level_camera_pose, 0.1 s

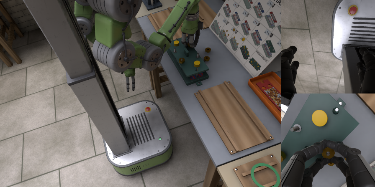R 133 721 830, 0 100 -1, 54 0 84, 0, tips 20 -6 147, 18 3 145, -18 7 147, -18 0 144. L -251 1076 952, -27 96 5, 28 12 -95, 126, tips 18 74 147, 18 -74 147, -18 -74 147, -18 74 147. Base. Camera 1601, -12 78 61, 99 15 0
R533680458500600499554500584000t500500500i500500500m500500500r500500500 L437769488473596505528512405126t500500500i500500500m500500500r500500500 B500500500

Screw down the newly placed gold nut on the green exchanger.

R533680458501600500589500546000t498529481i500463472m500459469r500533475 L437769488473596504528512405126
